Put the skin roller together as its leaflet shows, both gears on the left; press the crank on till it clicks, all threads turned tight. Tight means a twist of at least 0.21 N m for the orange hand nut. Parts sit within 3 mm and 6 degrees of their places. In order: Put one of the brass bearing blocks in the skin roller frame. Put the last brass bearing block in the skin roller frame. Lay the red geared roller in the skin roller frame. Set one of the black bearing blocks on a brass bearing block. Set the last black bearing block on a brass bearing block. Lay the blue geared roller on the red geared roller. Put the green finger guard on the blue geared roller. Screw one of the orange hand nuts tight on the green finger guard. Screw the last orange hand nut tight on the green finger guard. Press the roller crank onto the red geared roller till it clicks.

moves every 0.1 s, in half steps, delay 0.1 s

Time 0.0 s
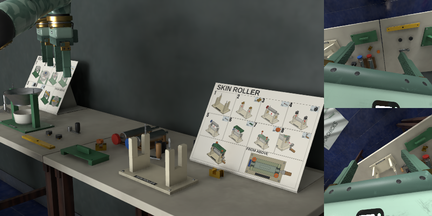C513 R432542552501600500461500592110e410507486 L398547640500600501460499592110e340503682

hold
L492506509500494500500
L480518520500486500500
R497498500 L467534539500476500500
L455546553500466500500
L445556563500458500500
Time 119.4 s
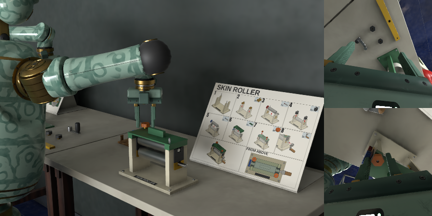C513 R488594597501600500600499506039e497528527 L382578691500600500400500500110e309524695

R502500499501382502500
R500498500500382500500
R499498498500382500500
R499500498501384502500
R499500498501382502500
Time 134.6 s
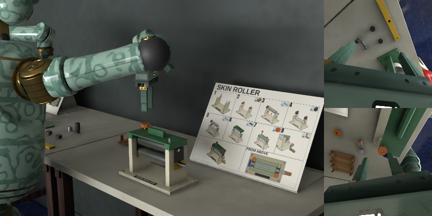C513 R490579601500600501479500402047e496526528 L382578691500600500400500500110e309524695

R527538547500432500500
R529544546502432499500
R526548543502430499500
R526548543503430500500
R526550543503430500500
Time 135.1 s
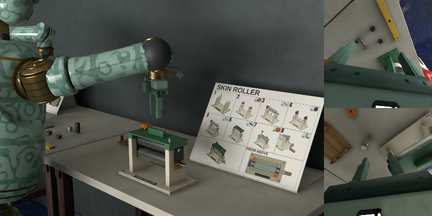C513 R497590613499600499542500409047e497528541 L382578691500600500400500500110e309524695

R527550540502430499500
R528548539502430499500
R529548541502432499500
R531548542504430499500
R531548542504430499500
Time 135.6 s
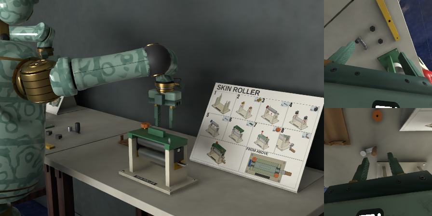C513 R505603624499600499588500453047e497533554 L382578691500600500400500500110e309524695

R532546541502432499500
R534544540502432499500
R534540537502436499500
R533536532502442499500
R531532529502446499500
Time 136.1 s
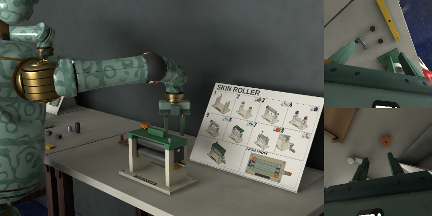C513 R514614635499600499599501512047e494541567 L382578691500600500400500500110e309524695

R530528525503452498500
R521526517502462499500
R512522509502474499500
R505512503502486499500
hold
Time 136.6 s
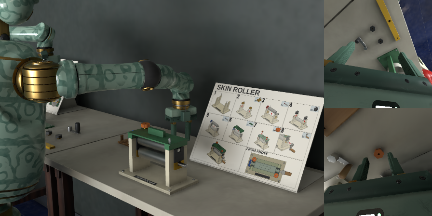C513 R520621640500600500589500546047e489548577 L382578691500600500400500500110e309524695

hold
hold
R500518497
R500538497500502497500
R500546497
R499538498
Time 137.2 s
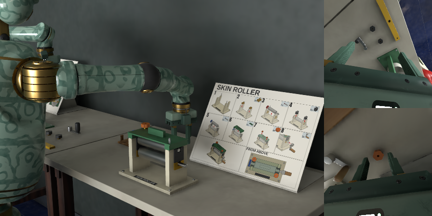C513 R520625639500600500589500546047e489550577 L382578691500600500400500500110e309524695

R499522498
hold
R499500498
R499500498500500500460
R500500500500500500460
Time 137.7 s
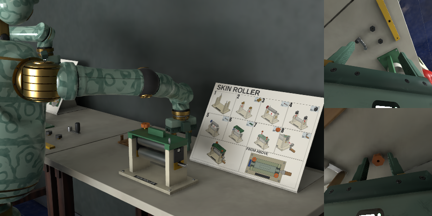C513 R520630639501600500589499546047e488554578 L382578691500600500400500500110e309524695

R500498500500500500460
R499498498500500500490
R499498498500500500490
R499498498500500500490
hold
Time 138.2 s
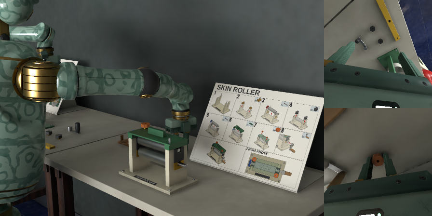C513 R520630639501600500589499546028e488554578 L382578691500600500400500500110e309524695

R500500500
hold
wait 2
R499474498
R497448500500496500500
R492420496500482500500
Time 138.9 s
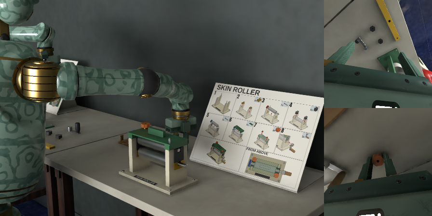C513 R520629639501600500589499546028e488553578 L382578691500600500400500500110e309524695

R483404488500464500500
R479398460501452502500
R476404430500448503500
R476418407497446502500
R478428395497444502500
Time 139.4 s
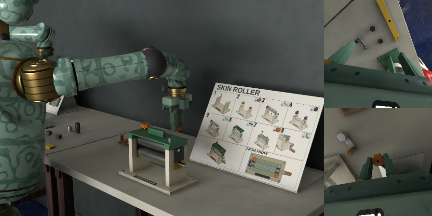C513 R516605632501600502570498572028e494536564 L382578691500600500400500500110e309524695

R480438391498446501500
R481444385498446501500
R481448382497446502500
R480450381497448502500
R480454381497454502500
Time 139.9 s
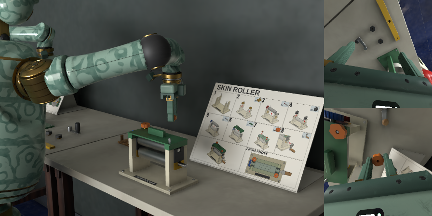C513 R510589603501600502526498597028e496525532 L382578691500600500400500500110e309524695

R479460379497462502500
R476464379497478502500
R473468381e463552392
R473476389497498500500
R476488405
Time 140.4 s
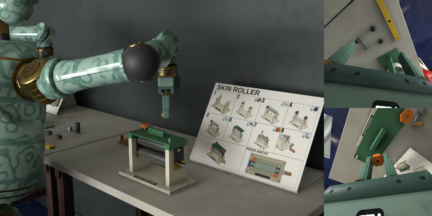C513 R504579572500600502499498600028e488530501 L382578691500600500400500500110e309524695

R481504434
R486516460
R492514481
hold
hold
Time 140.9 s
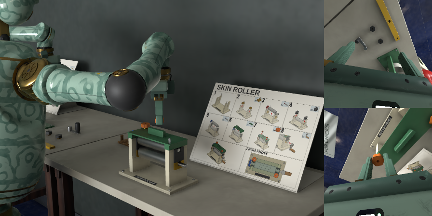C513 R499580557500600501499499600028e481542489 L382578691500600500400500500110e309524695

hold
R523502500
R544506501
R538526500498502501500
R521546501
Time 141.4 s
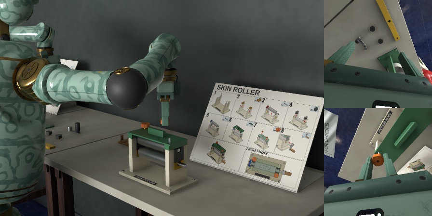C513 R505581557500600501499499600028e482541490 L382578691500600500400500500110e309524695

R507544499
R502532499502500499500
R499524498
R499520498
R500512500
